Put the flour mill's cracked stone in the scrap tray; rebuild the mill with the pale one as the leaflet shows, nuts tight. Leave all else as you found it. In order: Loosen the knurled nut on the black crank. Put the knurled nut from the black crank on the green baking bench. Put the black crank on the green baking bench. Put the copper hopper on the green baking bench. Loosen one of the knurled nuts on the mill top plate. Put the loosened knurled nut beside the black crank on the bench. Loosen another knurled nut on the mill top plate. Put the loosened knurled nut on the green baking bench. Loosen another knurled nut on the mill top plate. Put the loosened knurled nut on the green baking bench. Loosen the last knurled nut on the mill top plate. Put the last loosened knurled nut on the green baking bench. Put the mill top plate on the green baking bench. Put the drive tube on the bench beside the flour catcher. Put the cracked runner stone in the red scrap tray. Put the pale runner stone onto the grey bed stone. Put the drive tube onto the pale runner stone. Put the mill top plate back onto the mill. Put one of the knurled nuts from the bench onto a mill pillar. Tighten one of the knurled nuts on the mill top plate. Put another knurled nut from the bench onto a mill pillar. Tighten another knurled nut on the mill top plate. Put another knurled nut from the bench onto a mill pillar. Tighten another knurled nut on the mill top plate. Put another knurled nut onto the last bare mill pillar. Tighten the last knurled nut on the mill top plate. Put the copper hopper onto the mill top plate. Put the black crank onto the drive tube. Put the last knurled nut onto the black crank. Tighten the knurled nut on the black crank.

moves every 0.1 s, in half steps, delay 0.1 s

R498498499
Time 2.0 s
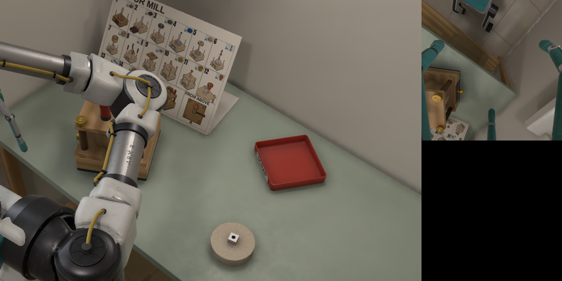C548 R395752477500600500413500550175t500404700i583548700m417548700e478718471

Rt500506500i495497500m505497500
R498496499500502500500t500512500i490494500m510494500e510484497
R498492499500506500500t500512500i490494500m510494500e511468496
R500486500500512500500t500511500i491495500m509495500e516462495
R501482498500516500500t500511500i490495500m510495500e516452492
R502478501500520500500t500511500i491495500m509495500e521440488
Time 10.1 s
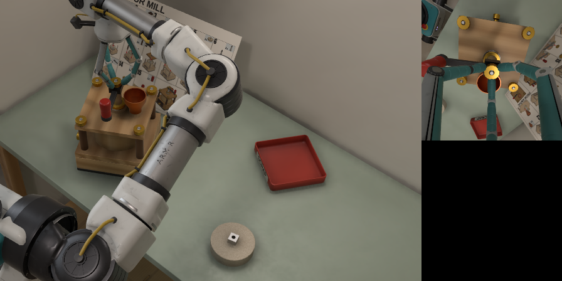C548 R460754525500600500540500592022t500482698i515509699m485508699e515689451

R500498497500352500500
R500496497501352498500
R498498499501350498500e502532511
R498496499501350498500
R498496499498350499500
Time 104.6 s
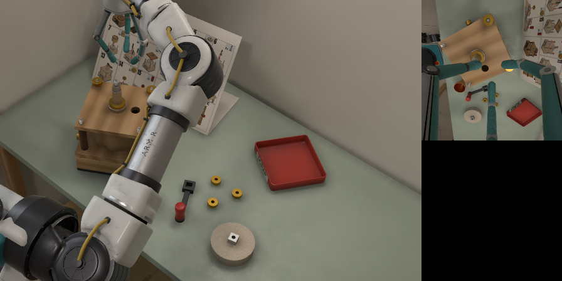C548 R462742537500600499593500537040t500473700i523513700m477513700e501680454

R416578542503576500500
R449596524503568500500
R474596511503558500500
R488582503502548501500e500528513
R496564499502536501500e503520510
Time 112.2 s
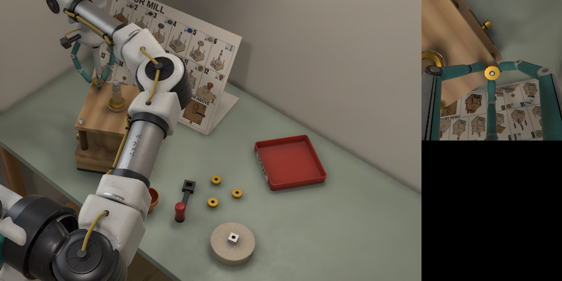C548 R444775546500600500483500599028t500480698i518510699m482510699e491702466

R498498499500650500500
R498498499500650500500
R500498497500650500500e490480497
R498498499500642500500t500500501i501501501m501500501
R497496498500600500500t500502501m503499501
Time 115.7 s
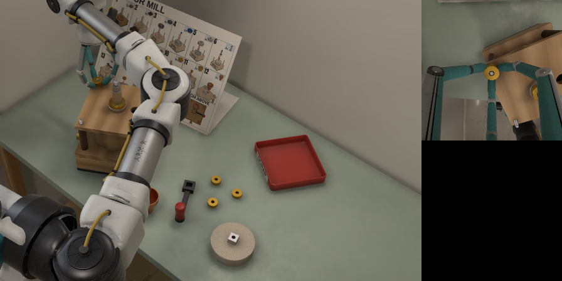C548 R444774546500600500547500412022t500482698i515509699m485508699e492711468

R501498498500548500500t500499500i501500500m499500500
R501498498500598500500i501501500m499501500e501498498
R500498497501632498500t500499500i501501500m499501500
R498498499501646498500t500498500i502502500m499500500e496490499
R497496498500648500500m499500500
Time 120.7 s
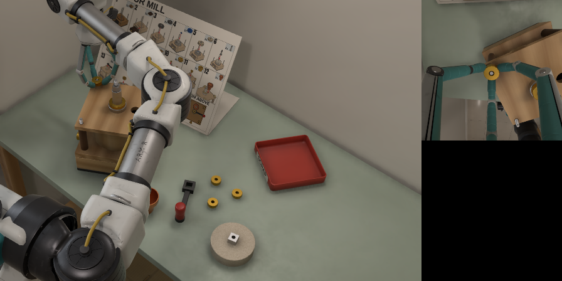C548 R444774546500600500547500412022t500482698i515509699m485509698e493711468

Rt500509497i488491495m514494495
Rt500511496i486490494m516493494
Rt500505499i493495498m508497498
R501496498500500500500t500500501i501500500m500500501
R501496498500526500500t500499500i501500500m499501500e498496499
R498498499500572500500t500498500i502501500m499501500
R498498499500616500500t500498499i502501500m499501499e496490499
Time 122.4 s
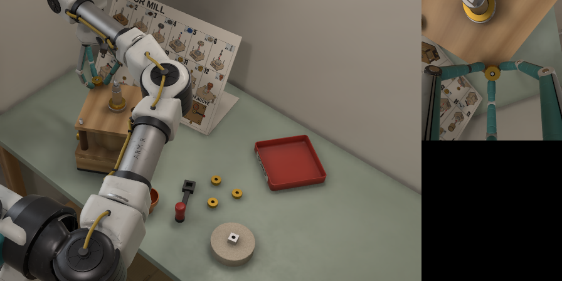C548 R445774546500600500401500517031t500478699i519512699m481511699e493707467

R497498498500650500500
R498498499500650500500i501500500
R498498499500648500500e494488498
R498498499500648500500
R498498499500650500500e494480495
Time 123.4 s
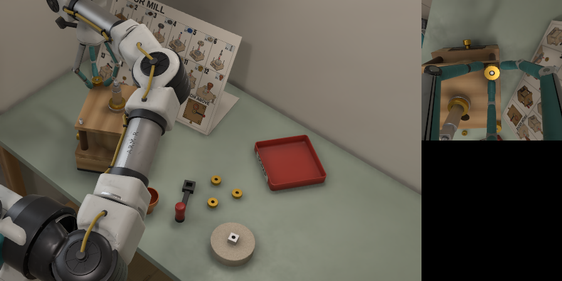C548 R444774546500600500575500566034t500477699i520512699m480511700e490699466

R498498499500576500500
R498496499501508498500t500505500m504498500
R498496499501436498500t500500499i497498500m503498500
R498498499500384500500t500505498i495497498m506497498e508524503
R500498497500360500500t500511496i489493496m512493495
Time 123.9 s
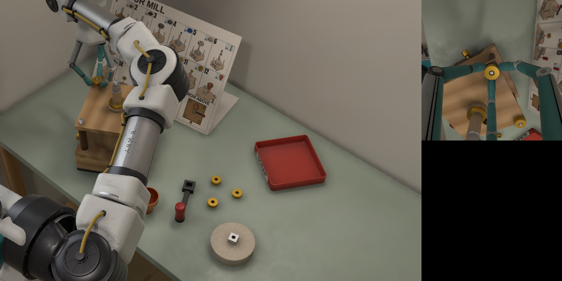C548 R444774546500600500587500550025t500480699i516510699m484509700e489697465

R500496497500352500500t500515495i485490494m517492493e508522503
R498496499500352500500t500514496
R498496499500350500500i485490494m515491494
R498496499500350500500t500512497e501524506
R498496499500350500500
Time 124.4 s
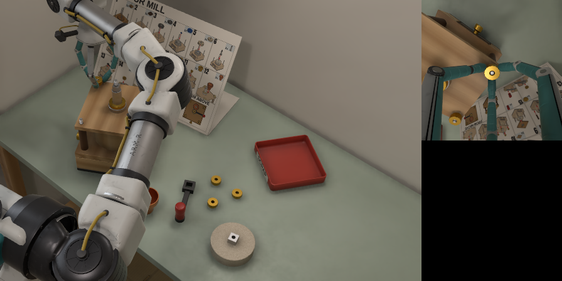C548 R444774546500600500495500600022t500483699i515510699m486508699e492702466

R497496498500350500500e498514503
R498496499500350500500
R500494497500350500500
R498494496501350498500e499516504
R498494496501352498500
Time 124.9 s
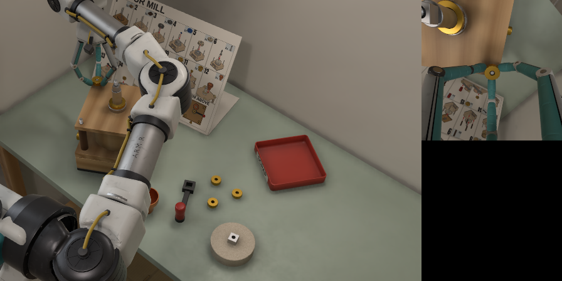C548 R444774546500600500408500539022t500483699i515510699m485508699e492706467

R498494496500350500500i485488494m516491494e496508502
R500494497500350500500
R500494497500350500500
R500494497500350500500i486488494m518492493e496510502
R500494497500350500500
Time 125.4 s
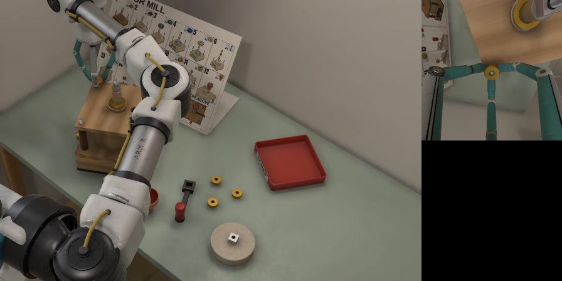C548 R444774546500600500425500434022t500483699i515510699m485508699e493708467

R500494497501350498500
R500494497500352500500e498510499
R500492497500352500500
R500494497500378500500
R500498497500424500500i485490494m515491494
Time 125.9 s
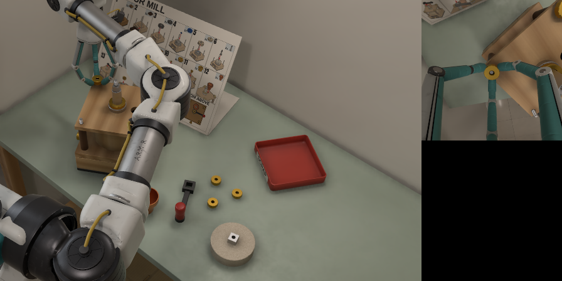C548 R444773546500600500526500403022t500483699i516508699m486509699e492710468

hold
hold
hold
hold
R501478498500510500500
R501456498500522500500i484491494m515490494
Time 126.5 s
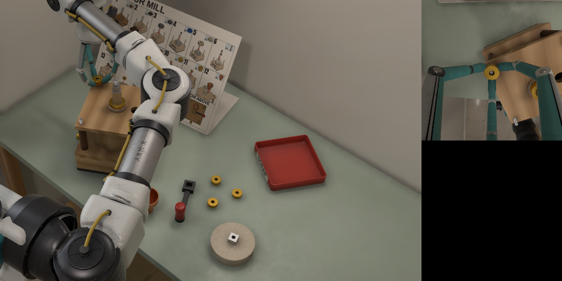C548 R444773546500600500547500412022t500482699i516508699m486509699e492711468

R501424498500536500500e488458493
R505400496502550501500e485442494
R523380490501562498500e492432487
R547376480501572498500e513432480
R584406468500578500500e556452469
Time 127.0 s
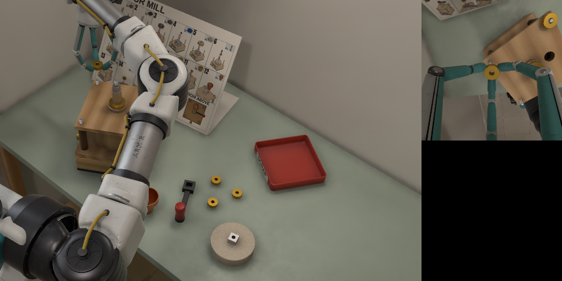C548 R446758546500600500521500402022t500482699i515509699m485508699e491702466

R618448459500582500500e594474458
R638496453499582502500e617496450
R642528451500582500500
R640550450498582499500
R639556452498582499500
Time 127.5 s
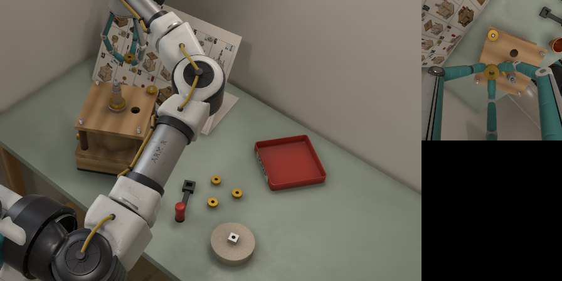C548 R470748538500600501461501408022t500482699i515509699m485508699e511696457

R639558452497582500500e599528434
R636558452499582502500
R636558452500582500500
R635560454500582500500
R632568454498582499500e568534433
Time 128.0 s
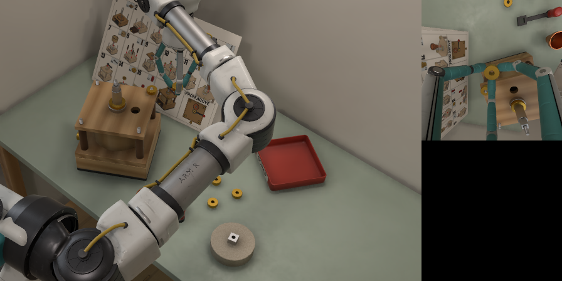C548 R501761527499600500415500448022t500482699i515509699m485508699e533702442

R625576456498582499500e558538439
R613592460498582499500e550542443
R598610466498582499500e542552451
R575626474498582499500e532560461
R552636481500580497500e522566474
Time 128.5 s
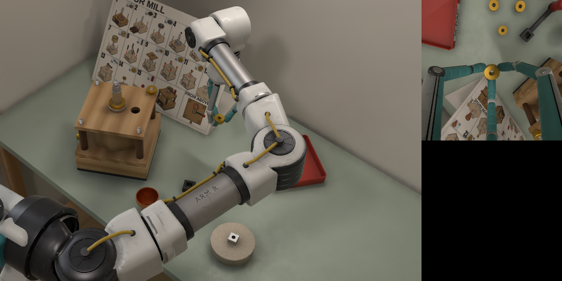C548 R528779518499600500400499507022t500482699i515509699m485508699e546711428

R528632489501572498500e512564491
R512622494501564498500e505560496
R502602497501554498500e500550500
R498584499501546498500e498544503
R498562499501534498500e496534505
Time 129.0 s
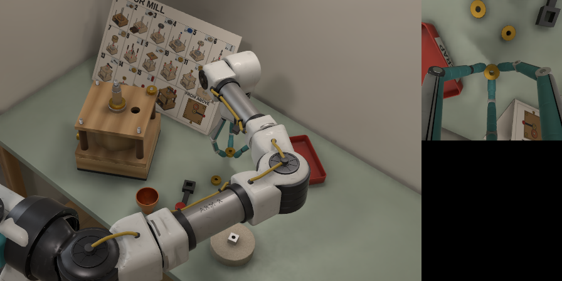C548 R535807516500600500418500557022t500482699i515509699m485508699e549723425

R497544498500524500500e496526505
R497522500
R497508498500506500500
hold
hold
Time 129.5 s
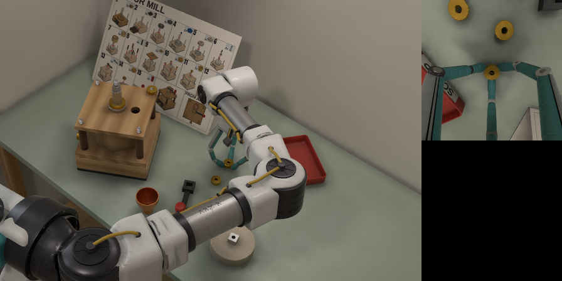C548 R535817516500600500429500570022t500482699i515509699m486508699e548728426

hold
Rt500506498i492495497m507495497
Rt500499500i500500501m501500500
Ri501500500m499500500
R497498500t500499500i501501500m499501500
Rt500498500i502501500m498501500
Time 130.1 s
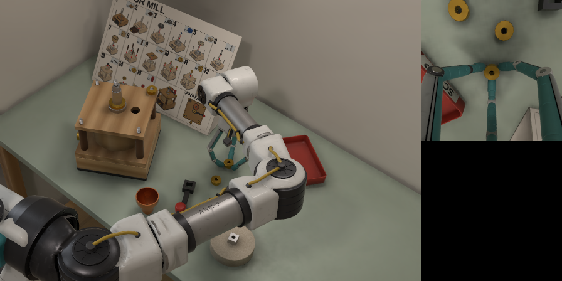C548 R535817516500600500429500570026t500480699i517510699m484509699e549728426

Ri501501500
R497486500500504500500t500495500i505503500m495503500
R497462500500510500500t500495500i506504500m494503500
R492428501500532500500i505502500
R484396505501568498500i502500500e500454500
R466378512500602500500e492442511
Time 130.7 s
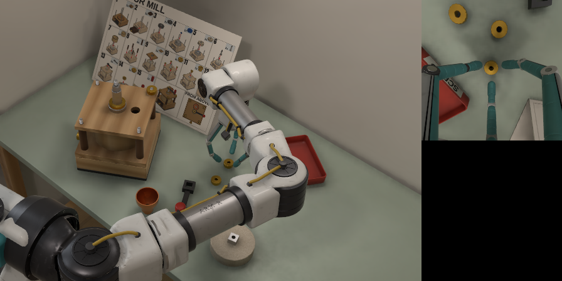C548 R535810516500600500437500578039t500474699i523513699m477513699e549726426

R449370522500624500500e481436526
R427374530500634500500e468436539
R410382537500638500500e457438550
R398392543500640500500e446442562
R388400549500640500500e436444565
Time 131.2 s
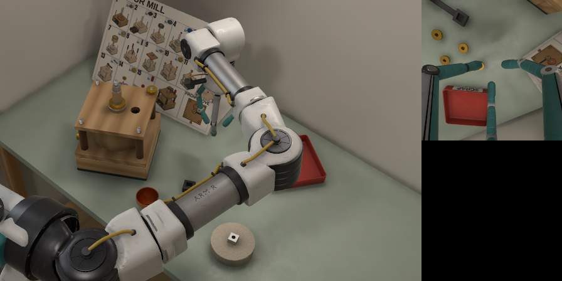C548 R522784522500600500526500597040t500474699i523513699m477513699e544712431

R384408551500640500500e429444564
R382410551500640500500e419440564
R380418550500638500500e413444562
R383428550500632500500e409454562
R392456544500620500500e416466552
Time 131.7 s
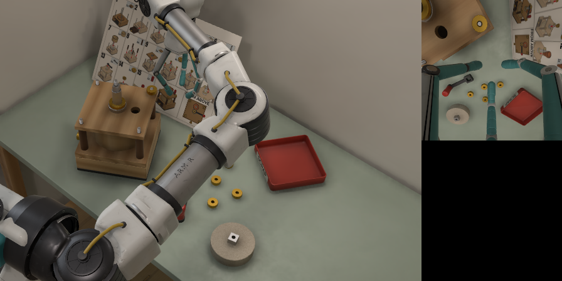C548 R497764533500600500596500527040t500474699i523513699m477513699e528699445

R408488539502604501500
R431518528502586501500
R458536516502566501500
R482536507500544500500
R494520501500524500500
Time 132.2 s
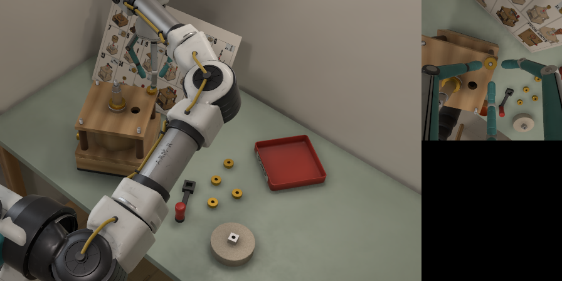C548 R481765540500600500591500459040t500474699i523513699m477513699e515695454

hold
hold
hold
R497518498501524498500
R497536498501544498500
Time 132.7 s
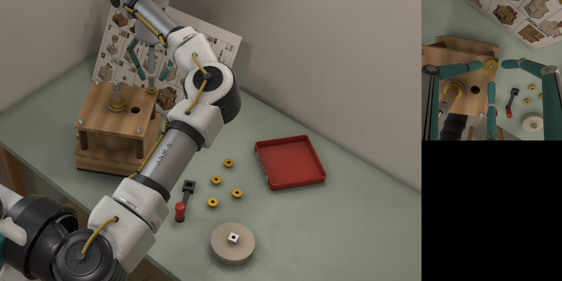C548 R481767541500600500588500452040t500474699i523513699m477513699e515696454

R497546498500542500500e502514504
R498538499500524500500t500502500i498500500m502500500
R496522499t500508500i493497500m506497500
R496510499t500501500i499500500m501500500
Rt500505498i493496498m507496498
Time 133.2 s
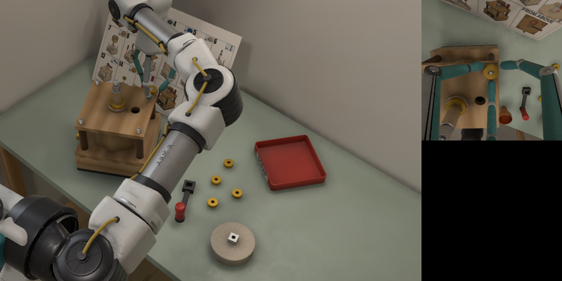C548 R481775540500600500576500435031t500479699i519511699m481511699e515698455

Rt500510497i487492496m513492496
R498498499t500514496i483490494m517490494
Ri487492496m514492496
hold
R498496499500492500500
R498496499500450500500
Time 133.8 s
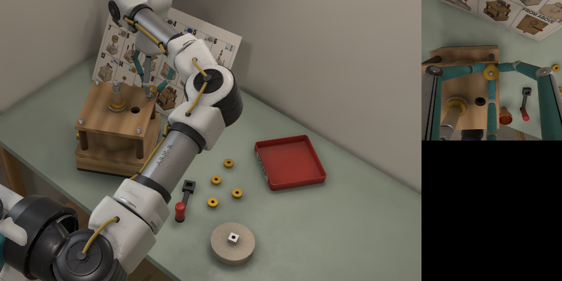C548 R481775541500600500576500435023t500481698i515509698m485509698e515698455

R498498499500402500500t500512497
R498498499500368500500e503520502
R497498498500356500500i489490495
R497498498500352500500t500510497i492491496m511495496
R497498498500350500500t500511497i490490496m512494496e505526504
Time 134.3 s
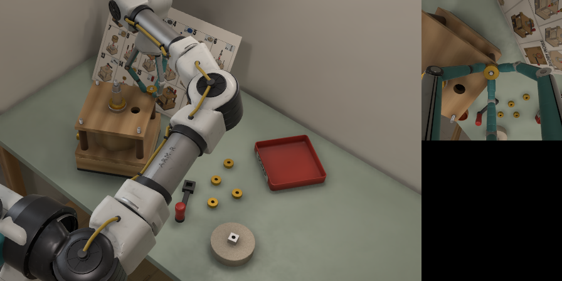C548 R481775541500600500600500508023t500481698i515510698m485508698e516701455

R497498498500350500500t500511497i488489495m513493495
R497496498500350500500e501520506
R497498498500350500500
R497498498500350500500e499512502
R497498498500350500500
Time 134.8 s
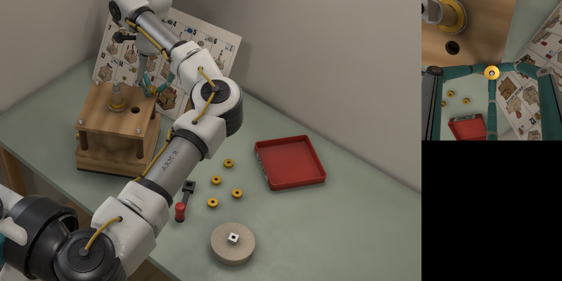C548 R481775541500600500536500593023t500482698i515510698m486509698e517706456

R497498498500350500500
R497498498500350500500i487488495m512491495e499518504
R498498496500350500500
R498498496500350500500e498514506
R498498496500350500500
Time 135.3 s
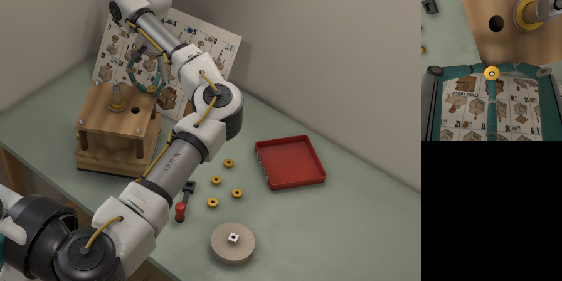C548 R481775541500600500431500573023t500482698i515510698m485509698e518708456

R500498497501350498500e499508502
R500498497501350498500
R500498497501352498500i489488495m515493495
R498498499500352500500
R498498499500350500500e496510505
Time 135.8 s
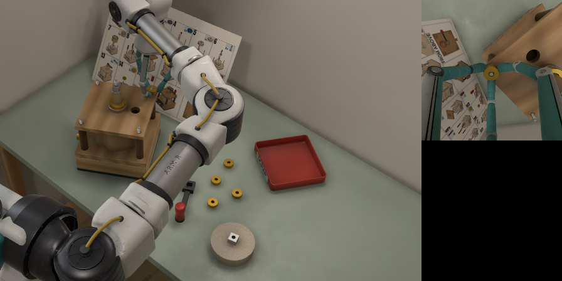C548 R481775540500600500405500470023t500482698i515509698m484508698e518711456

R498498499500350500500
R498496499501350498500
R498498499501350498500e498508503
R498498499501350498500
R498498499501358498500
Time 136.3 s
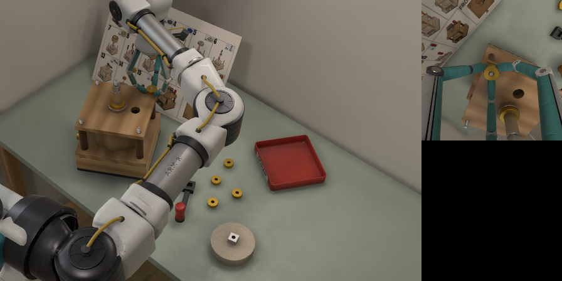C548 R481775541500600500485500401023t500482698i515508698m484508698e518713456

R498498499500400500500e496504502
R498498499500448500500i488491496m516494495
hold
hold
hold
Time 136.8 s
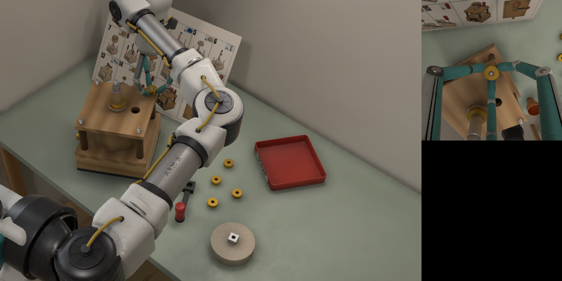C548 R481775541500600500540500408023t500482698i515508698m485509698e518713456

hold
R498498499500498500500t500505499i494496498m508497498
R498498499500506500500t500499500i499500500m500500501
R498498499500548500500i501500500m499500500
R497498498500596500500t500499500i502500500m499501500
R497498498500630500500t500499500i502501500e499496502
R497498498500644500500i501501500m500500499
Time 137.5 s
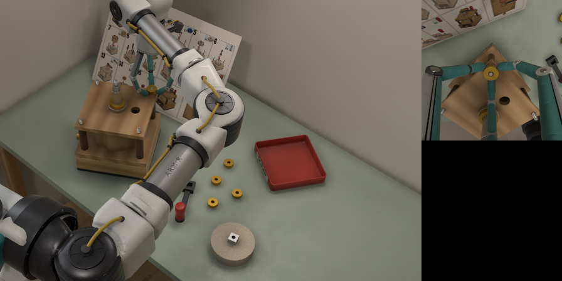C548 R481775540500600500507500400027t500480699i517509699m483510699e518713456

R498498499498648499500e494488501
R498498499498650499500t500501500
R497496500500650500500
R496498499500650500500e498492499
R496498499500650500500m501499500
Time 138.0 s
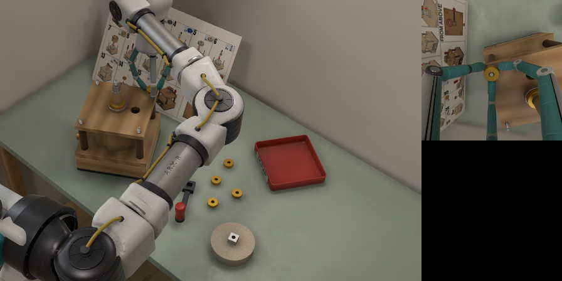C548 R481775540500600500414500449028t500480699i517509699m482511698e518711456

R497496498500650500500
R497498498498648499500e495494504
R498498499500648500500
R497498500500650500500e496486499
R497496500500650500500
